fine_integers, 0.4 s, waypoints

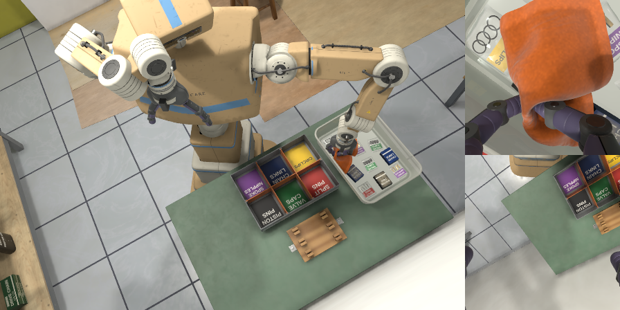R 254 44 618, 9 0 -100, 0 100 0, 126, tips 0 -74 146, 0 74 147. L 92 506 45, 0 1 -100, 19 98 1, 2, tips 0 -2 144, 0 -21 145. Base. Camera 658 330 1440, -36 -16 -92, -10 99 -13
25423,4427,61788,13,30467,-15,12610,0,-7438,14612,0,7362,14674,9205,50647,4491,3008,31265,115,222,0,-206,14446,0,-2088,14544,0,0,0

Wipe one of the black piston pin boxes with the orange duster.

25401,4420,61787,11,30465,-13,12610,0,-7436,14613,0,7360,14675,9222,53076,4455,2990,31256,108,0,0,-1413,13744,0,-187,13843,-2,21,-3
